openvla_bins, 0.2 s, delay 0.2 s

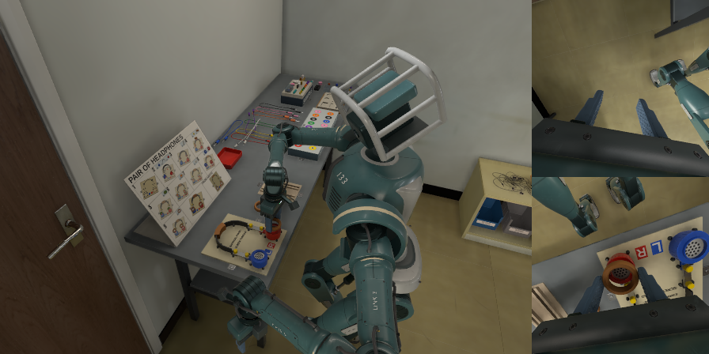R 27 161 1204, 0 78 62, -46 55 -69, 58. L -37 423 887, -1 78 62, 74 -41 53, 57. Base. Camera 950, 0 -78 -62

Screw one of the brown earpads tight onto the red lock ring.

128 132 131 128 128 128 118 128 128 128 128 128 128 132 128 128 128
